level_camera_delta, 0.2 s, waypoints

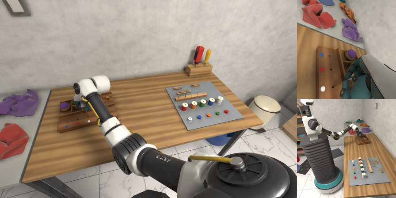R -318 564 492, -8 100 5, -96 -9 27, 0, tips 18 37 106, 19 53 108, 6 44 67, -10 42 60, -22 41 54. Base. Head -37 43. Camera 1453, 1 70 71, 100 -2 0

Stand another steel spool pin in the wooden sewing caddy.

R501504502t500503499i501496498m500500500r500500500l500500500 B500500500 E501500
